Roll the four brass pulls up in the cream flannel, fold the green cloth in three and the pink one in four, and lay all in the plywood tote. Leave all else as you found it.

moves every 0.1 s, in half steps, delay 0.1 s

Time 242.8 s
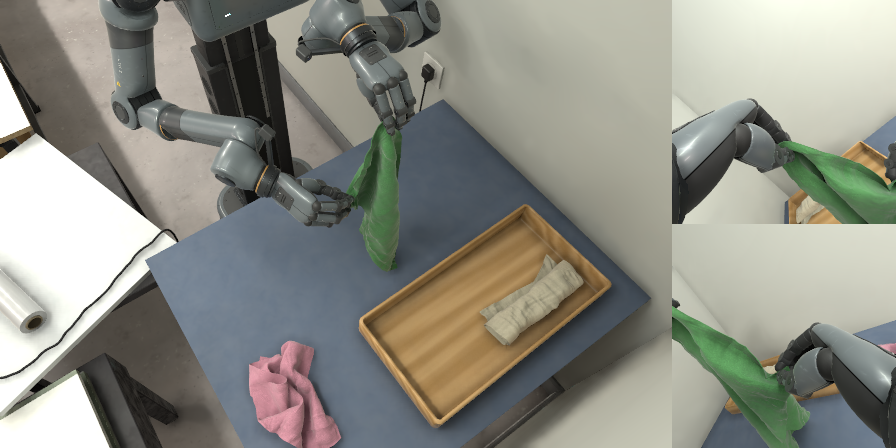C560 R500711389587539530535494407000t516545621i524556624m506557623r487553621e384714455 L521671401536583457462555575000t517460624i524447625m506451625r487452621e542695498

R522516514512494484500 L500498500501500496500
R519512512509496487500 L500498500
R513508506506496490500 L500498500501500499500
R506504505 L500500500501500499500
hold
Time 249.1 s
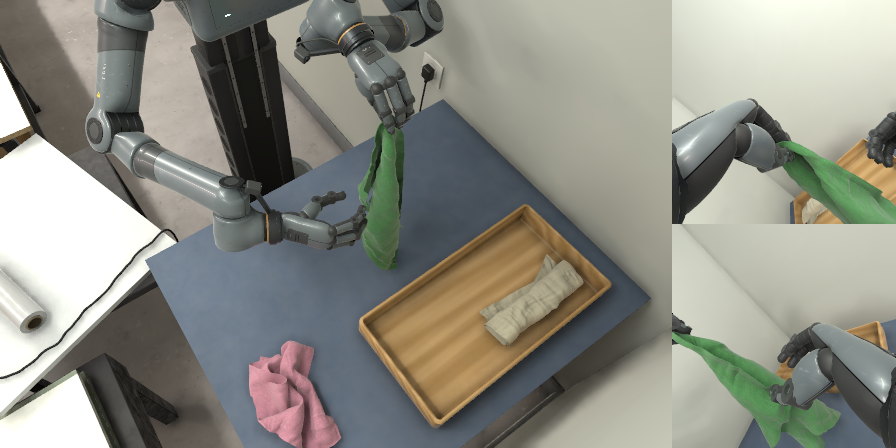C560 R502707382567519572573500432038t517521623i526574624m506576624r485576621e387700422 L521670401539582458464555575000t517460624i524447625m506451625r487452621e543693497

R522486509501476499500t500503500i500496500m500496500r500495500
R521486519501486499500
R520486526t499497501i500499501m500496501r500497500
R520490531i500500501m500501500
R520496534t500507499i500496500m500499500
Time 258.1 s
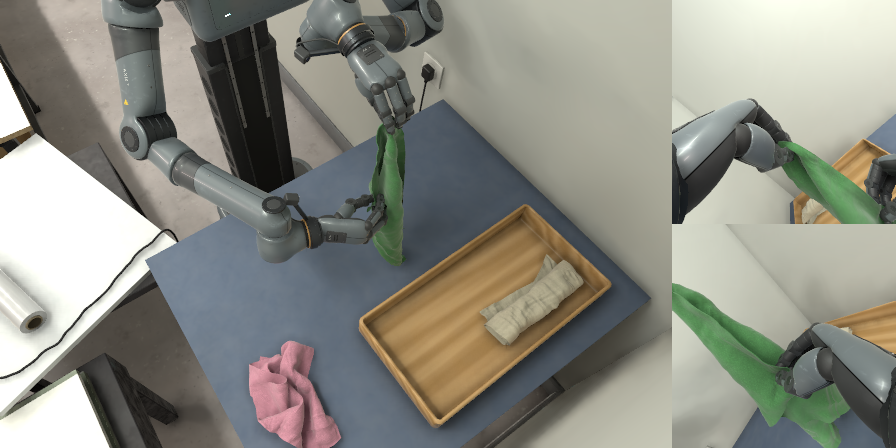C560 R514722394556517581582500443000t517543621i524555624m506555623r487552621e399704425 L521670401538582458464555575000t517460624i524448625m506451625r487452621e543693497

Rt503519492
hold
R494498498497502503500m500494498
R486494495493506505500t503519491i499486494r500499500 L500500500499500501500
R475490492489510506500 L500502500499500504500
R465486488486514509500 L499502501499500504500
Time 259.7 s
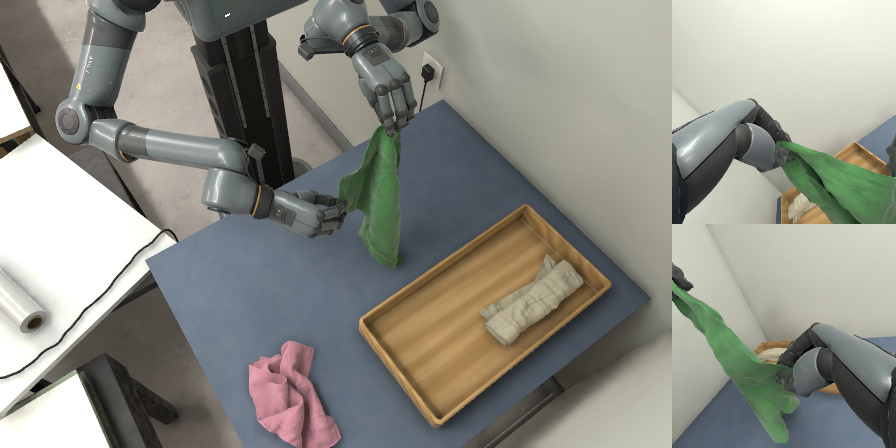C560 R494711385569556546560491421000t517544622i524556624m506555624r487551621e369696428 L521672401529585456458553574000t517460624i524448625m506451625r487452621e541696500

R478474489481512512500 L501504501500500506500
R478474489481512512500 L501504501500500506500
R477472490481512512500 L500504500499500507500
R478472491481512512500 L500504500
R481472491481514512500 L500504500499500504500
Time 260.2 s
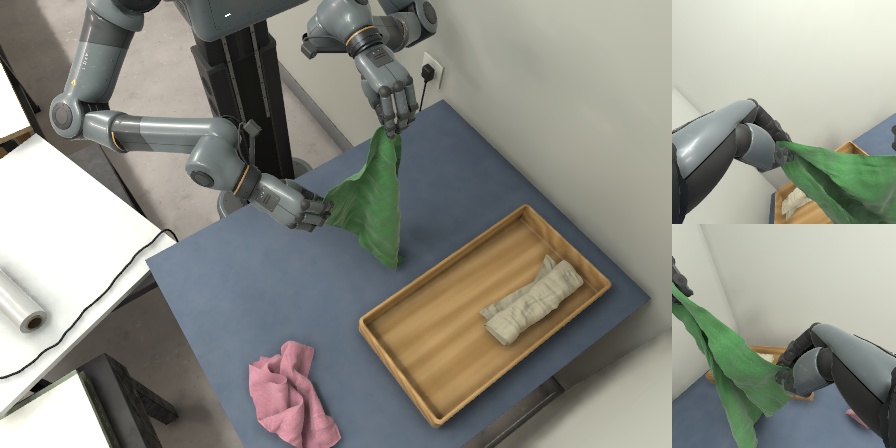C560 R487705381565571526552483416000t517544622i524556624m506555624r487551621e366696431 L521674401524586456455550574000t517460624i524448625m506451625r487452621e540698501

R483472493481514512500e497498500 L501504501499500507500
R483470493481512512500e498496496 L503504500499500507500
R487468494481512512500e502498494 L501504499500500506500
R488466495482510514500e505494488 L500506500502500504500
R488466495481508515500 L500506500502500504500
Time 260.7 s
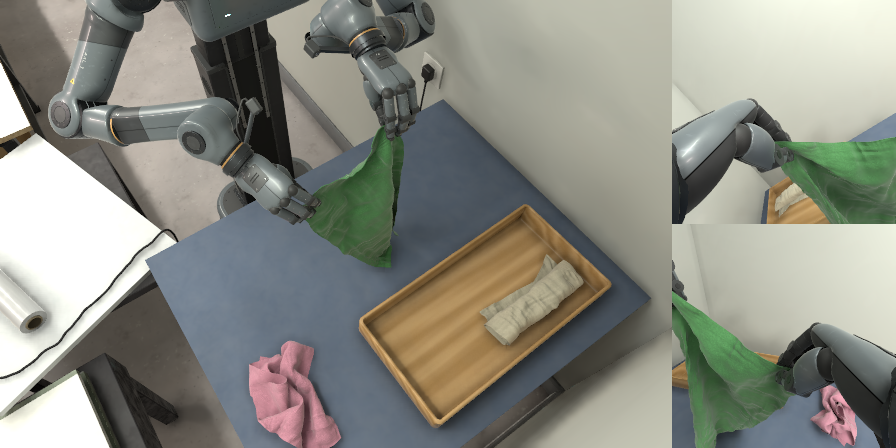C560 R482696378558582504544473414000t517544622i524556624m506555624r487551621e366695430 L521675401519587455452548574000t517460624i524448625m506451625r487452621e539699502

R488464495480508517500 L500504500499500504500
R490464496480510517500 L501504501499500504500
R491460498481508515500 L501506501500500506500
R491460498481508515500 L500506500500500506500
R493460499481508515500t503519491 L500504500500500506500
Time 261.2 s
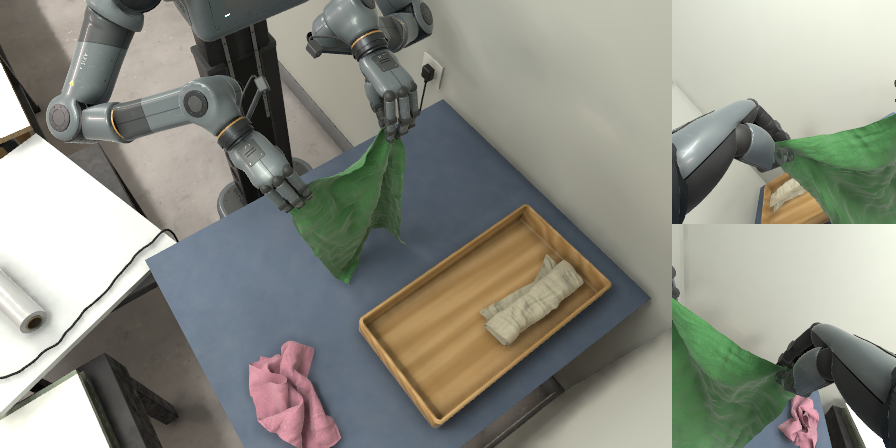C560 R479686376544588483542463417000t517544622i524556624m506555624r487551621e368692424 L521677401515588455450546574000t517460624i524448625m506451625r487452621e539700503

R496464499482508514500 L500504500
R497470500487506512500 L500504500500500503500
R499476499491504508500
R499486499495502506500 L500502500
L500502500501500501500
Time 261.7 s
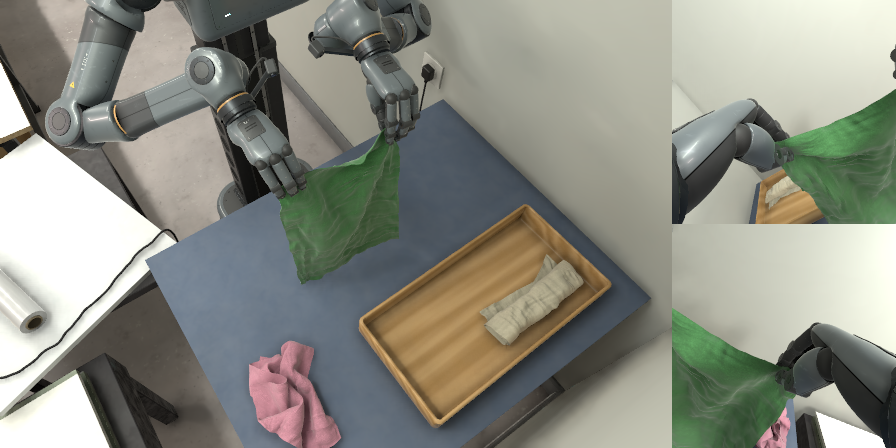C560 R478678375534589469541457420000t517544622i524556624m506555624r487551621e372688418 L521677401513589456449544574000t517460624i524448625m506451626r487452621e538701504

hold
hold
hold
hold
hold
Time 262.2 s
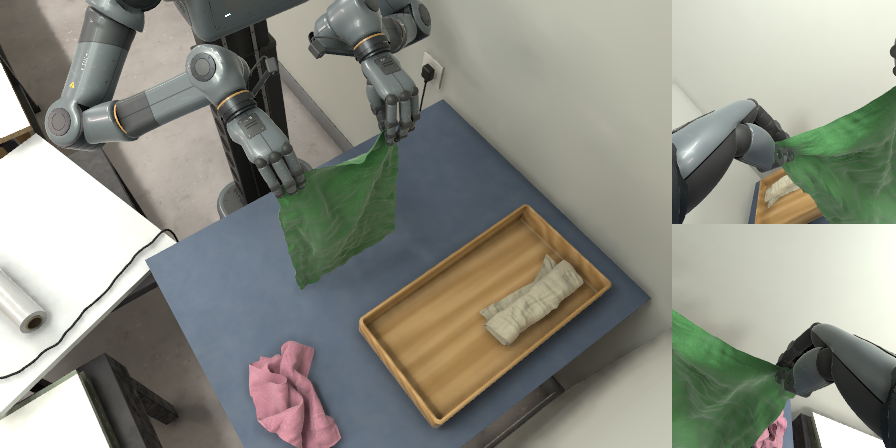C560 R477678375533589469541457420000t517544622i524556624m506555624r487551621e372688417 L521678401512589456449543574000t517460624i524448625m506451626r487452621e538701503

hold
hold
hold
hold
hold
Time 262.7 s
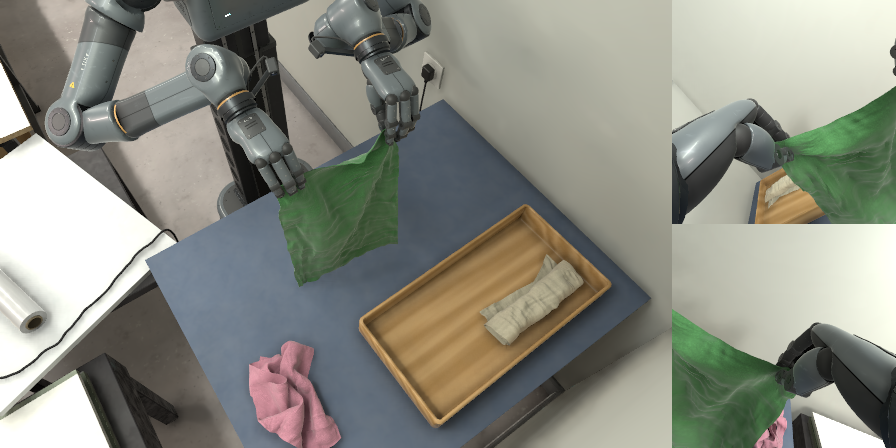C560 R477678375533589469541457420000t517544622i524556624m506555624r487551621e372688418 L521678401512589456449543574000t517460624i524448625m506451626r487452621e538701503

hold
hold
hold
hold
hold
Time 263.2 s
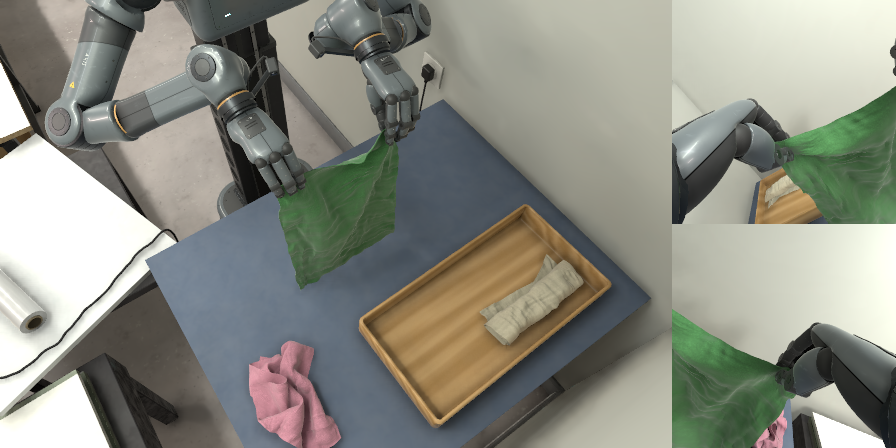C560 R477678375533589469541457420000t517544622i524556624m506555624r487551621e372688418 L521678401512589456449543574000t517460624i524448625m506451626r487452621e538701503

hold
hold
hold
hold
hold
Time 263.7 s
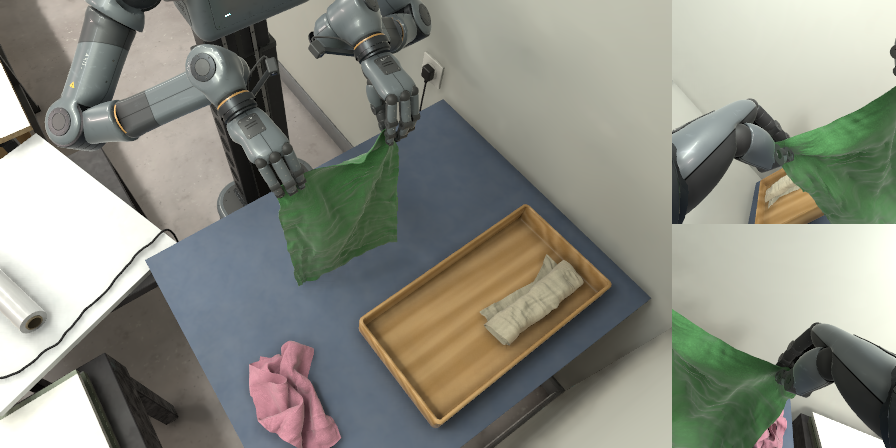C560 R477678375533589469541457420000t517544622i524556624m506555624r487551621e372688418 L521678401512589456449543574000t517460624i524448625m506451626r487452621e538701503

hold
hold
hold
hold
hold
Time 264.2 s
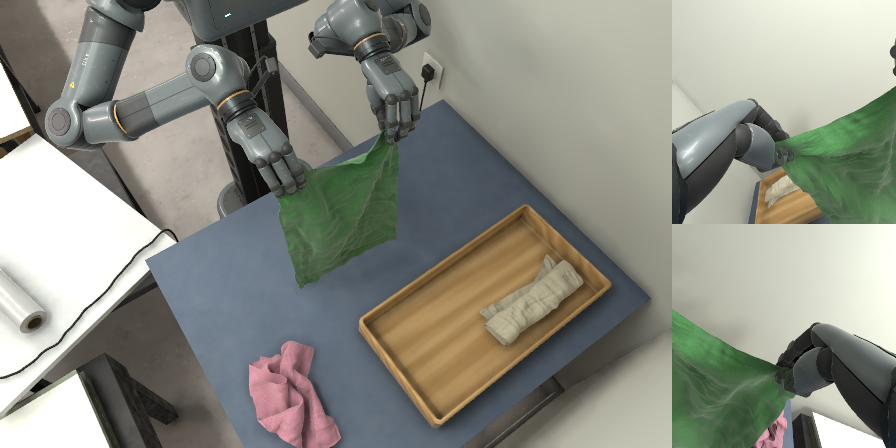C560 R477678375533589469541457420000t517544622i524556624m506555624r487551621e372688418 L521678401512589456449543574000t517460624i524448625m506451626r487452621e538701503

hold
hold
R512494508499500499500 L510494509
R525490517 L525490517499500499500
R540486527499498499500e538496475 L540486527497498500500
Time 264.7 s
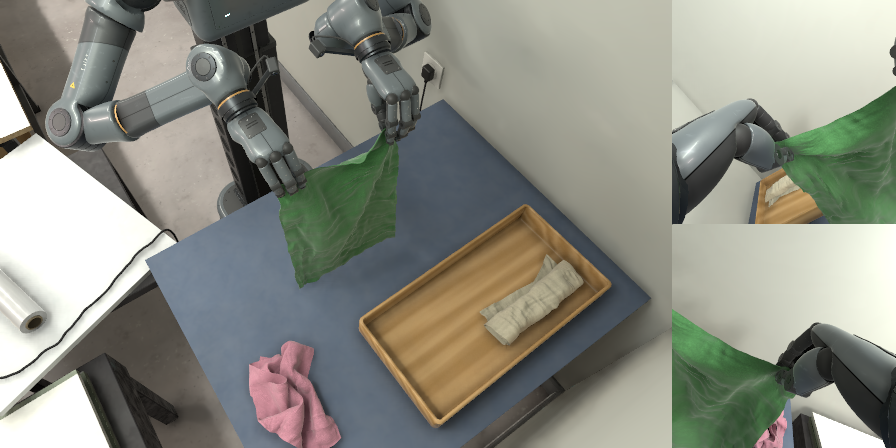C560 R478677375533589469541457420000t517544622i524556624m506555624r487551621e373688417 L522677402512589456449544574000t517460624i524448625m506451626r487452621e538701504

R552482532 L552484535e521496537
R555480535499498499500 L555482538499498499500
R555480535 L553482536499498499500
R552482535500498500500 L552482535499496499500
R550480534499496499500 L552480535
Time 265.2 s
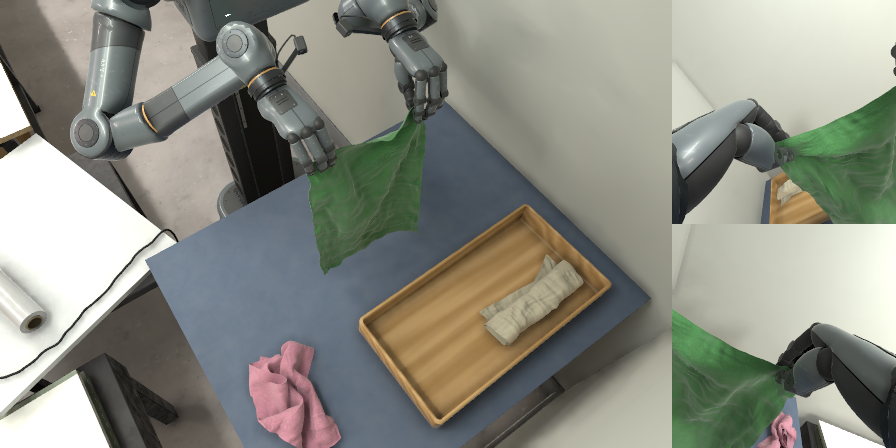C560 R493672385534588468542455421000t517544622i524556624m506555624r487551621e391688409 L537672412514588454448545572000t517460624i524448625m506451626r487452621e543700516

R550480534 L553480536
R553482534499498499500 L553482536499498499500
R555480535499498499500 L553482536499496499500
R553480534499498499500e562484488 L552480535499496499500
R552480535499498499500e560480489 L552480535499496499500
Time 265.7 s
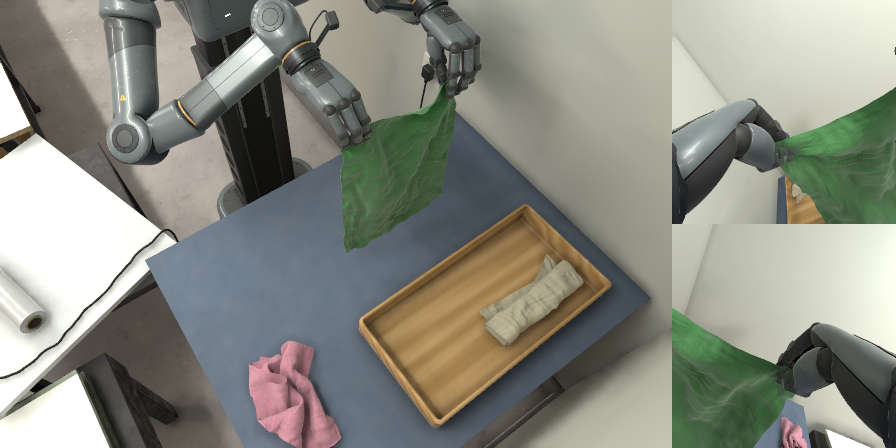C560 R508667394536588468543454422000t517544622i524556624m506555624r487551621e409685406 L551667422516587454446547570000t517460624i524448625m506451625r487452621e545699526

R550482534499496499500 L552482535
R553480534 L553482536499498499500
R553480534499498499500 L553480536499496499500e505494531
R552482535499498499500 L553480536499496499500e505492528
R552482535499498499500 L553482536e503496524
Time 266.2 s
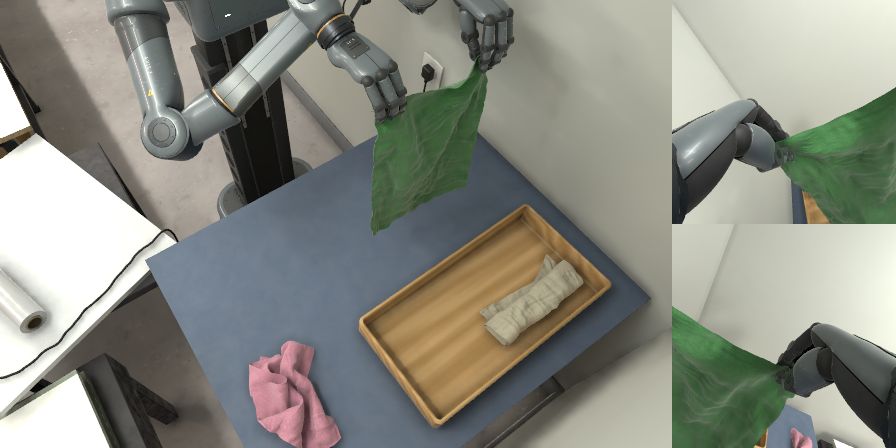C560 R522661403538587467544452424000t517544622i524556624m506555624r487551621e426680406 L566662432518587453445548568000t517460624i524448625m506451625r487452621e546698534

R552480532499498499500 L552482535499498499500e501498520
R552480532499498499500 L550482534499496499500
R547482531499498499500 L549482533499496499500
R541486529499498499500 L543484530
R531488522499498499500 L533488524499498499500
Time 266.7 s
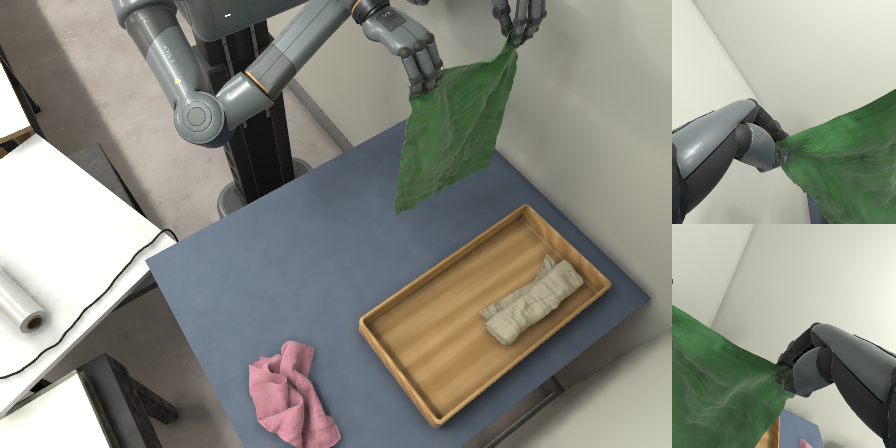C560 R537657412539586467545451425000t517544622i524556624m506555624r487551621e441675410 L580657441519586452444550566000t517460624i524448625m506451625r487452621e547697538

R522490517499498499500 L524492518
R514494515 L514496515
hold
R503498508 L505500510
hold
